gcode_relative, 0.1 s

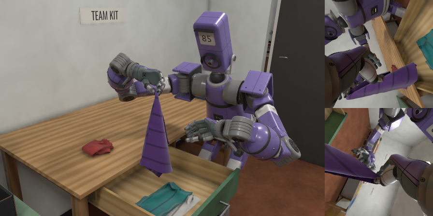R 545 -42 1186, 60 75 -28, -78 63 0, 0, tips 17 40 125, 21 50 125, 7 45 124, -12 47 122. L 501 79 1021, 36 -82 -44, 91 41 -1, 29, tips 15 -25 124, 21 -70 125, 4 -69 125, -12 -68 121. Base. Camera 1351 531 1491, -78 -53 -35, -57 82 3

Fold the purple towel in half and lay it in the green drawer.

T2 G91 G1 X-0.5 Y-10.8 Z-3.1 A-1.7 B-0.8 C-1.5 S24.2
T2 M100 (thumb) 1.1 -5.7 -1.2
T2 M100 (index) 0.0 2.0 0.0
